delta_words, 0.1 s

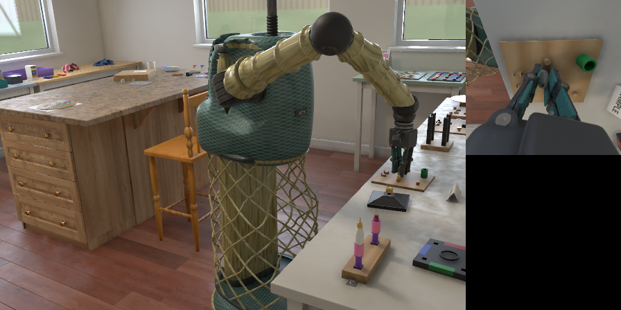R 569 613 1595, 0 100 0, 60 0 -80, 17. Base. Camera 655, -2 32 95, 100 5 0

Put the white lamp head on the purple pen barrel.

R left 2 up 21 near 4 ccw 1 close 17 B500500500
